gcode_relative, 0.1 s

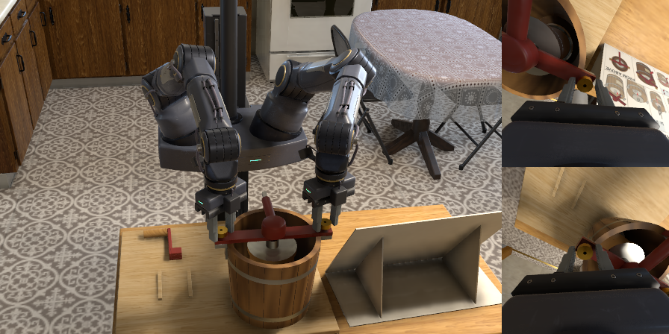R 646 -87 238, -1 0 -100, -59 81 0, 38. L 644 153 239, 0 0 -100, -38 93 0, 38. Base. Camera 1669 -175 1045, -84 13 -53, 14 99 2

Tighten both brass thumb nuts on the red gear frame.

T1 G91 G1 X0.5 Y-0.1 Z0.6 A0.2 B-0.1 C12.7 S38.3
T2 G91 G1 X0.0 Y0.0 Z0.0 A0.0 B0.0 C12.7 S38.3
